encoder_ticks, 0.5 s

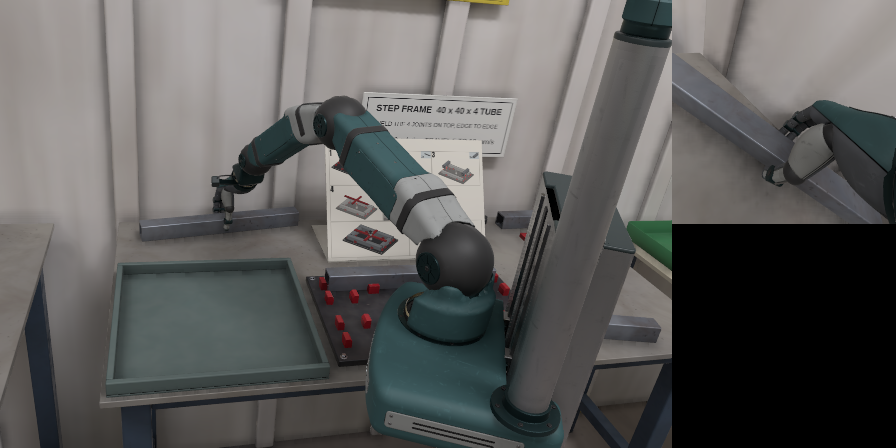R joints 43 65 62 16 12, 618 -498 881, 10 8 -99, 60 -80 0, 54, tips 15 13 124, 22 81 126, 4 81 126. Torso joints 675. Base. Camera 104 852 1606, 15 -88 -44, -97 -22 11
2542,2786,2752,2228,2183,54,15,13,124,22,81,126,4,81,126,675,0,0,2048

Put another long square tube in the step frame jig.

2542,2798,2749,2220,2183,54,16,12,124,22,81,126,4,81,125,675,0,0,2048
